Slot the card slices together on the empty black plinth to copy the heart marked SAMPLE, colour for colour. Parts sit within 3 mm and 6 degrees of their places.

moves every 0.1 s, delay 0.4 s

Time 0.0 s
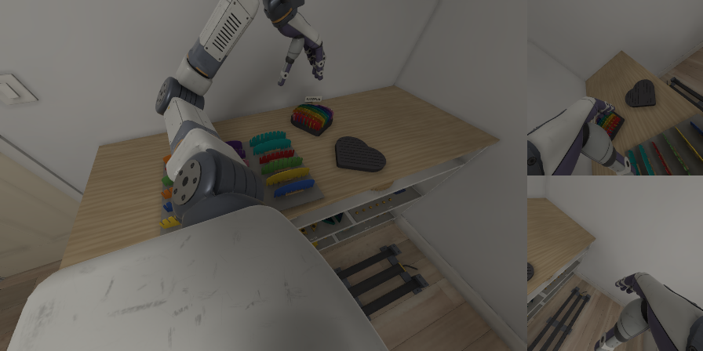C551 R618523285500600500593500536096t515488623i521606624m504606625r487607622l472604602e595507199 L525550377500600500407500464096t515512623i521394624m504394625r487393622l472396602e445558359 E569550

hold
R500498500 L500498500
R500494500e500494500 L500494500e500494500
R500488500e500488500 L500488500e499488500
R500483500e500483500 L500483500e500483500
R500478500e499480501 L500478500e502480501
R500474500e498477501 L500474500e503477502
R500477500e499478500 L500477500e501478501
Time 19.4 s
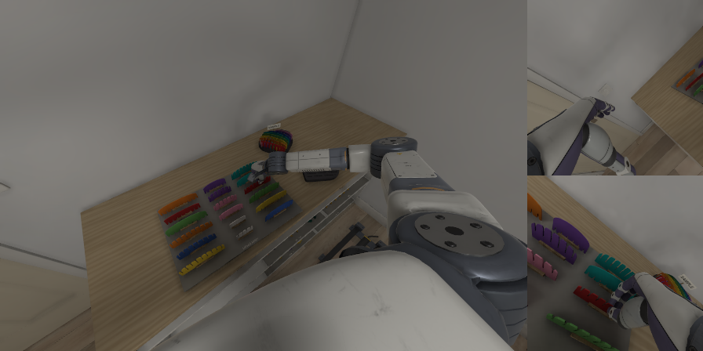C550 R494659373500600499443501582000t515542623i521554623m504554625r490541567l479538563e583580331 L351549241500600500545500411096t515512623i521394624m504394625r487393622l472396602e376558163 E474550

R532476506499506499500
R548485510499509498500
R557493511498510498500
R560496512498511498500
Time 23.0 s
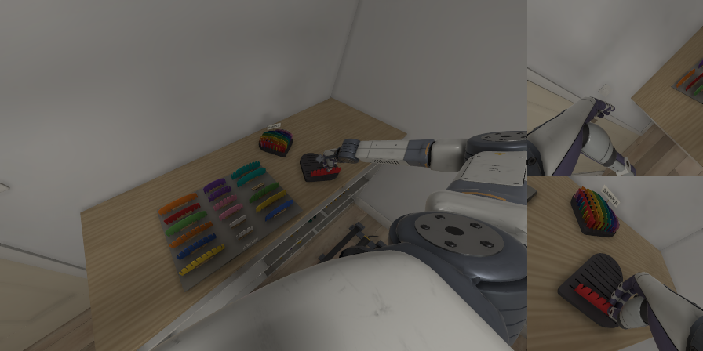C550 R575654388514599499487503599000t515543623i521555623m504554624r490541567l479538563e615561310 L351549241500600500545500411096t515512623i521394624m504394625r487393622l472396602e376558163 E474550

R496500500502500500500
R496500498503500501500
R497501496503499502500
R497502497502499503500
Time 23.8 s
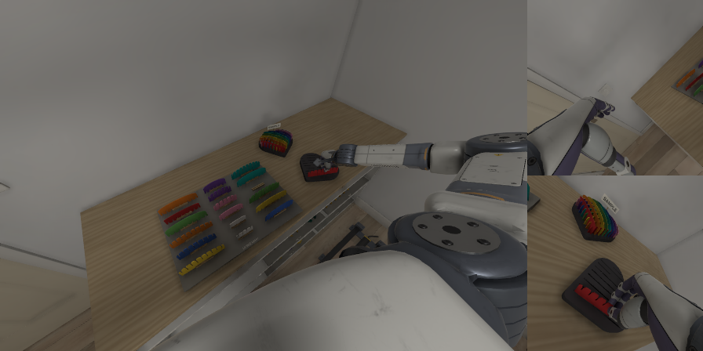C550 R572655387512599505485497599000t515543623i521555623m504554624r490541567l479538563e616561309 L351549241500600500545500411096t515512623i521394624m504394625r487393622l472396602e376558163 E474550

R502504500500500506500
R502504500500500504500
R502504500499500503500
R498499500500500500500
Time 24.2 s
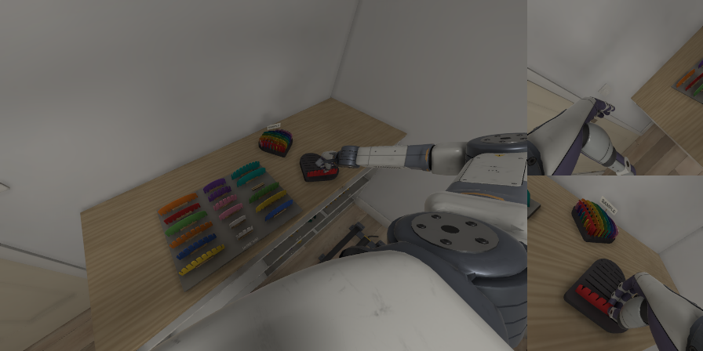C550 R572656387505600504486496599000t515543623i521555623m504554624r490541567l479538563e616561309 L351549241500600500545500411096t515512623i521394624m504394625r487393622l472396602e376558163 E474550

R498497500500500499500
hold
hold
hold
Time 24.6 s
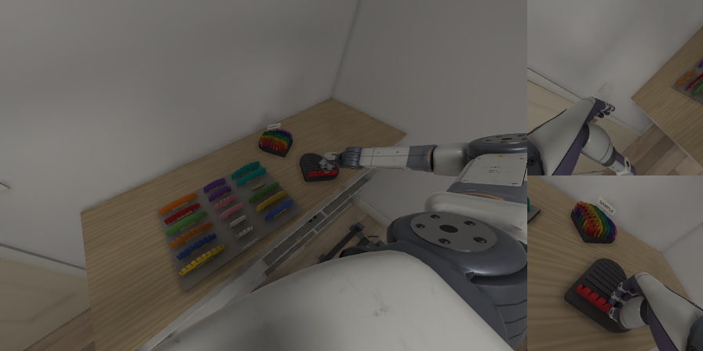C550 R572657387501600504486496599000t515543623i521555623m504554624r490541567l479538563e616561308 L351549241500600500545500411096t515512623i521394624m504394625r487393622l472396602e376558163 E474550

hold
R500501501500500502500
R502502501499500503500
R503503500499501504500
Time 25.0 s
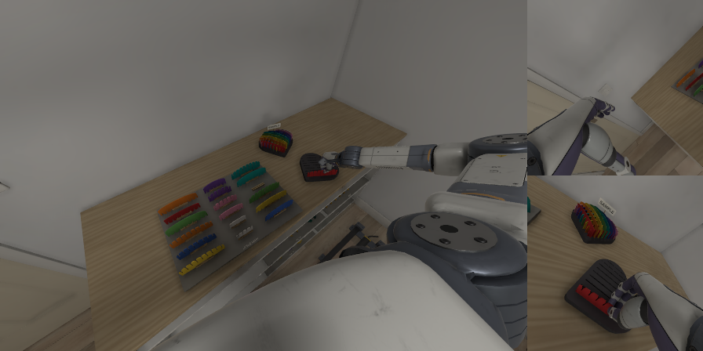C550 R572657387501600504486496599000t515543623i521555623m504554624r490541567l479538563e617561308 L351549241500600500545500411096t515512623i521394624m504394625r487393622l472396602e376558163 E474550

R502503500
R501503500500500502500
R501503500500500503500
R501503500
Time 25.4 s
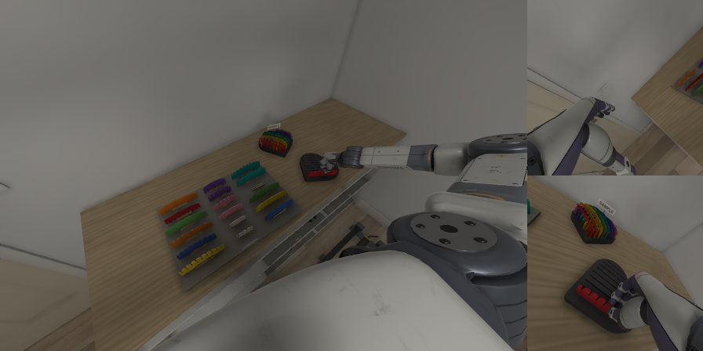C550 R573658387497600503487497599000t515543623i521555623m504554624r490541567l479538563e617561308 L351549241500600500545500411096t515512623i521394624m504394625r487393622l472396602e376558163 E474550

hold
R501503500
hold
hold
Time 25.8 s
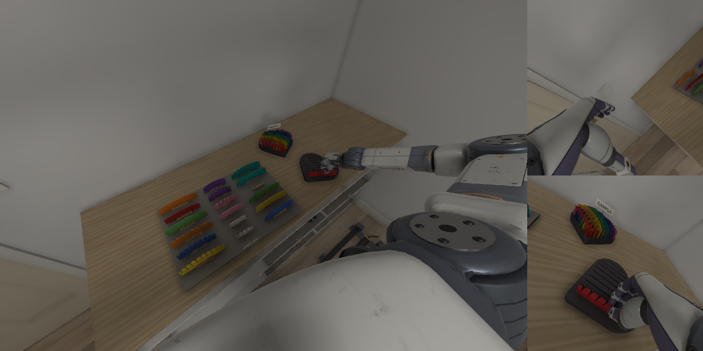C550 R573659387494600503487496599000t515543623i521555623m504554624r490541567l479538563e617561308 L351549241500600500545500411096t515512623i521394624m504394625r487393622l472396602e376558163 E474550

R501501500
hold
R500501501
hold
hold
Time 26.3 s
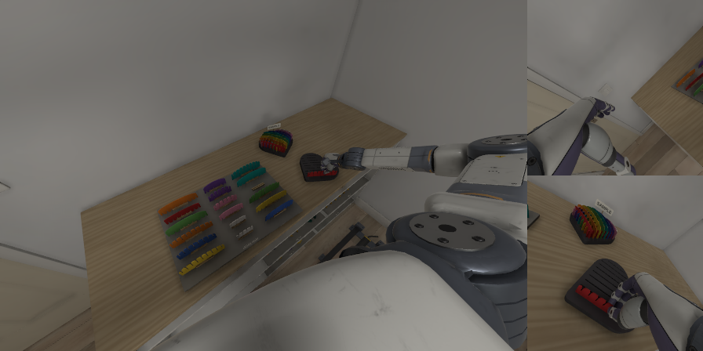C550 R573659388494600503487496599000t515543623i521555623m504554624r490541567l479538563e617561308 L351549241500600500545500411096t515512623i521394624m504394625r487393622l472396602e376558163 E474550

hold
R501501500t501491501i499504500m500504500
Rt502492500m501504500
Rt503493500m501504500
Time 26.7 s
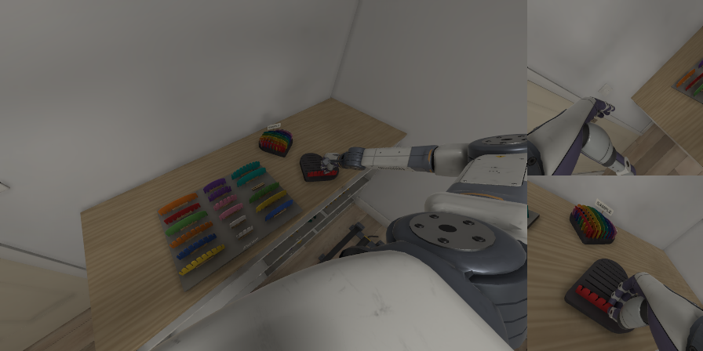C550 R573658388494600503487496599000t515543623i521555623m504554624r490541567l479538563e617561308 L351549241500600500545500411096t515512623i521394624m504394625r487393622l472396602e376558163 E474550

Rt500494501i500504500m501504500
Rt499499501i500505501m500504500
Rt498500501i501507502m499505501
Ri501504502m499506501
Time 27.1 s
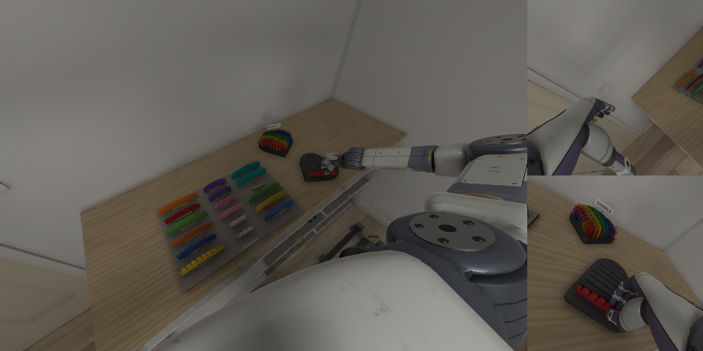C551 R573659387494600503487496599008t517535623i520559623m505558624r490541567l479538563e617561308 L351549241500600500545500411096t515512623i521394624m504394625r487393622l472396602e376558163 E474550

Rt499501500i501503501
Ri500501501
hold
hold
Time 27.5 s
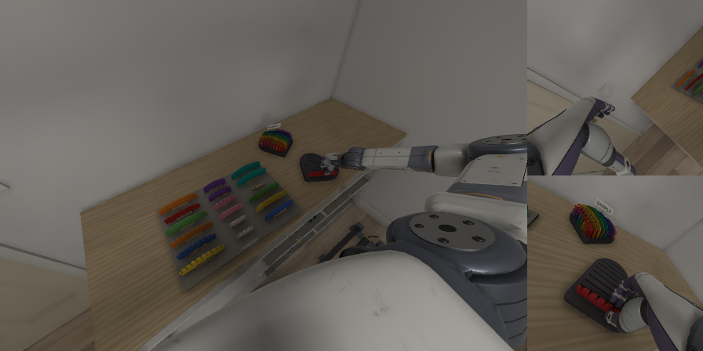C550 R573659387494600503487496599014t516534625i521565624m504563625r490541567l479538563e617561308 L351549241500600500545500411096t515512623i521394624m504394625r487393622l472396602e376558163 E474550

R500493500
R498485499
R488482494500498500500
R475484486499497500500
R461489479499496499500
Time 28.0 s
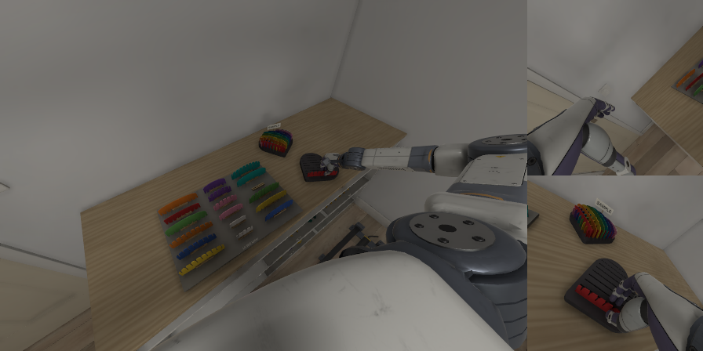C551 R573659387494600503487496599016t515535624i521566625m504566625r490541567l479538563e617561308 L351549241500600500545500411096t515512623i521394624m504394625r487393622l472396602e376558163 E474550

R450496474500495499500
R444500471500494499500
R444500470499494499500
R444500470499494500500
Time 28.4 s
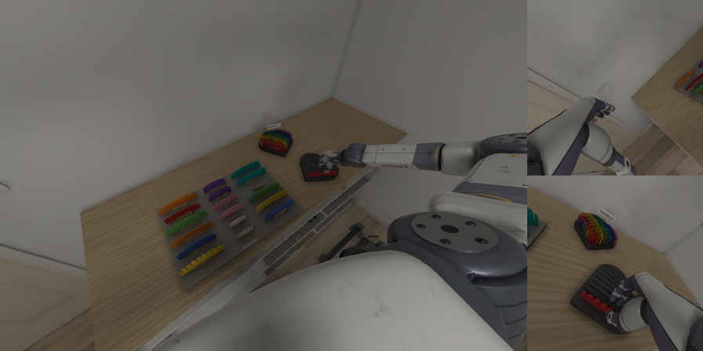C550 R566651383494600502484497599016t515535624i521566625m504566625r490541567l479538563e618559306 L351549241500600500545500411096t515512623i521394624m504394625r487393622l472396602e376558163 E474550

R445499471500495500500e482516518
R444500470500495499500e477517522
R443499470500494499500
R444500470499494499500
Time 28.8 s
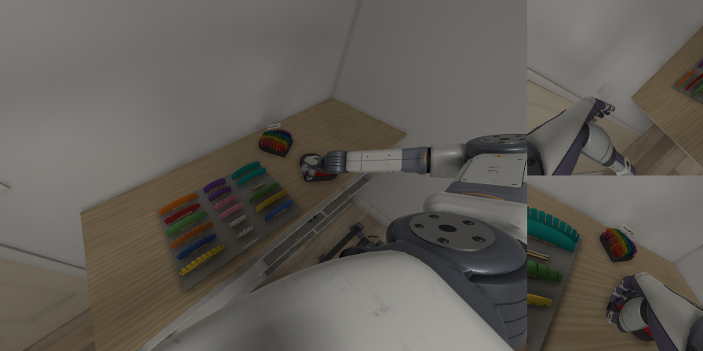C551 R542651371496600502476497597016t515535624i521566625m504566625r490541567l479538563e614564311 L351549241500600500545500411096t515512623i521394624m504394625r487393622l472396602e376558163 E474550

R444500470499495500500
R444499470500495500500e460524521
R445499470500494499500e455522521
R444499470500494499500e451523519
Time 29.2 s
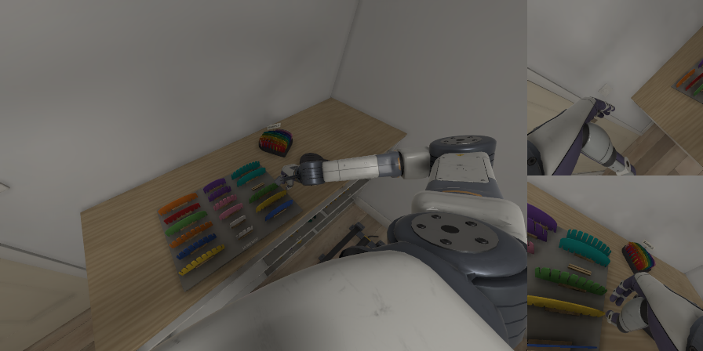C550 R518650358496600501468498595016t515535624i521566625m504566625r490541567l479538563e602573321 L351549241500600500545500411096t515512623i521394624m504394625r487393622l472396602e376558163 E474550

R444500471500495499500e448523515
R445500471500495499500e446521511
R444499469499494499500e443519508
R445499470499494500500e442516504
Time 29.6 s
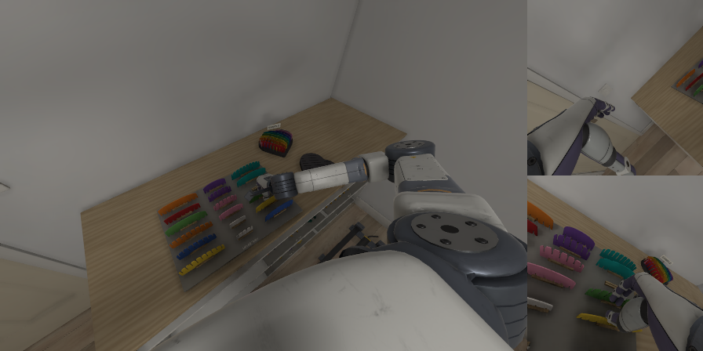C550 R493650344497600501460498592016t515535624i521566625m504566625r490541567l479538563e583584330 L351549241500600500545500411096t515512623i521394624m504394625r487393622l472396602e376558163 E474550

R445499471500495500500e442514500
R444499470500495499500e440513495
R445499471500495499500e442510492
R450499473500495500500e448506490
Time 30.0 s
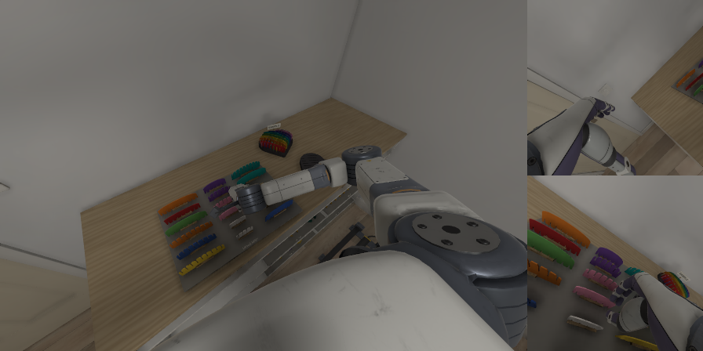C551 R466650330498600500452500588016t515535624i521566625m504566625r490541567l479538563e559592333 L351549241500600500545500411096t515512623i521394624m504394625r487393622l472396602e376558163 E474550

R456499476500495500500e456504489
R467499482e467502490
R478500488500498500500
R489500494
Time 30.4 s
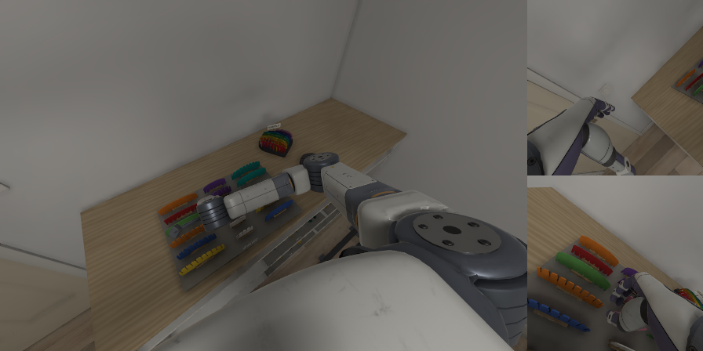C550 R443650317500600499446500584016t515535624i521566625m504566625r490541567l479538563e534596330 L351549241500600500545500411096t515512623i521394624m504394625r487393622l472396602e376558163 E474550

hold
hold
hold
R499503501
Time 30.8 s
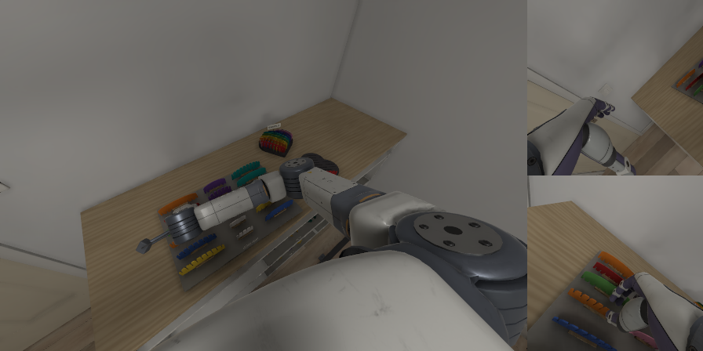C550 R432650311501600499443501582016t515535624i521566625m504566625r490541567l479538563e523597326 L351549241500600500545500411096t515512623i521394624m504394625r487393622l472396602e376558163 E474550

R498507502
R498511501
R500513501
R500512500
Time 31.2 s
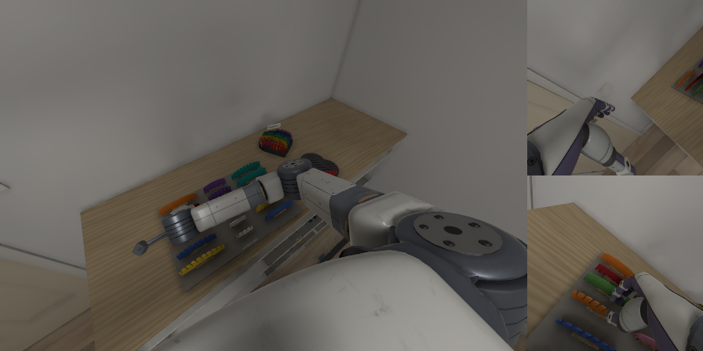C551 R432650311500600499443501582016t515535624i521566625m504566625r490541567l479538563e523597326 L351549241500600500545500411096t515512623i521394624m504394625r487393622l472396602e376558163 E474550

R500510501
hold
hold
R499500500
